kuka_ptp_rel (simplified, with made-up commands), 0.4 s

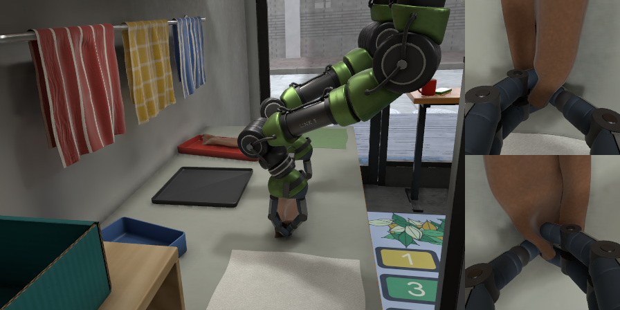R joints -17 1 67 10 -103 16, 351 -124 23, 6 0 -100, 100 0 6, 0, tips 0 -7 146, 12 6 147, -12 6 147. L joints -16 0 67 10 -102 15, 348 126 21, 5 -1 -100, -100 -1 -5, 0, tips 0 7 146, 12 -5 149, -12 -1 146. Torso joints 831. Base. Camera 240 981 515, 24 -91 -33, -97 -24 -6

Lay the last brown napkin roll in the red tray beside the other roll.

R: PTP_REL {A1 -0.08, A2 -2.13, A3 5.11, A4 -0.17, A5 -1.50, A6 0.48}
L: PTP_REL {A1 -0.14, A2 -2.08, A3 5.06, A4 -0.10, A5 -1.49, A6 0.70}
